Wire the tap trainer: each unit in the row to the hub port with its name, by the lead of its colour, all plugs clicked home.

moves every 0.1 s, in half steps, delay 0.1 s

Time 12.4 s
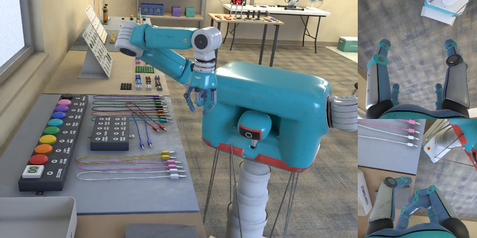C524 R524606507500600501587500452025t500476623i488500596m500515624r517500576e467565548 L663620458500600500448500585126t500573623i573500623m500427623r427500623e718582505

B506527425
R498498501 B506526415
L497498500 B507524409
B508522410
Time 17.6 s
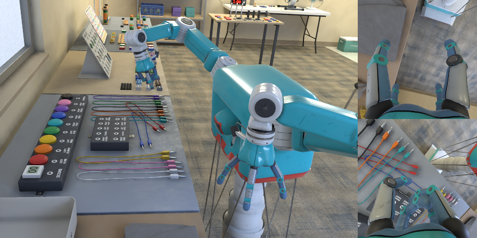C524 R480630622534594504512500401025t500476623i488500596m500515624r517500576e511577673 L552620427500600500530500595126t500573623i573500623m500427623r427500623e622582416

R493542516501524492500
R491546518500532487500
R493536516500536487500
R495532512497536487500
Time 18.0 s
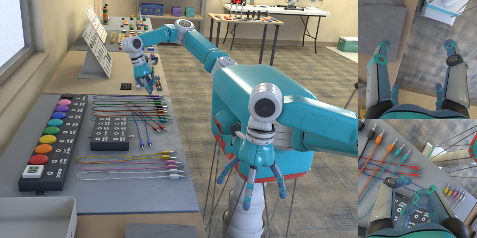C524 R479638625541591498494500400025t500476623i488500596m500515624r517500576e511580674 L552620427500600500530500595126t500573623i573500623m500427623r427500623e622582416

R493532514497536487500
R495534515497536487500
R495534515495536488500
R496532514494536487500
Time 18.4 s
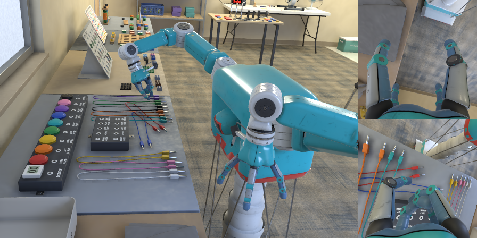C524 R477645627547587484468500405025t500476623i488500596m500515624r517500576e511583676 L552620427500600500530500595126t500573623i573500623m500427623r427500623e622582416

R496532514494536487500
R496532514492536488500
R496532514491536489500
R498534513491536489500e511508509
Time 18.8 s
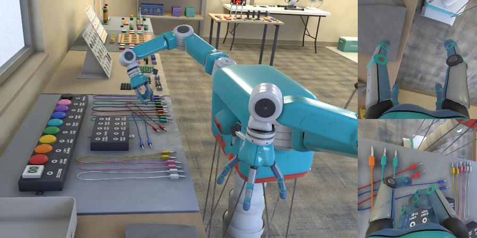C524 R476652630549581467444500417025t500476623i488500596m500515624r517500576e512587678 L552620427500600500530500595126t500573623i573500623m500427623r427500623e622582416

R498534513491536489500
R498534510491536492500
R502538509489536493500
R503544503490528495500
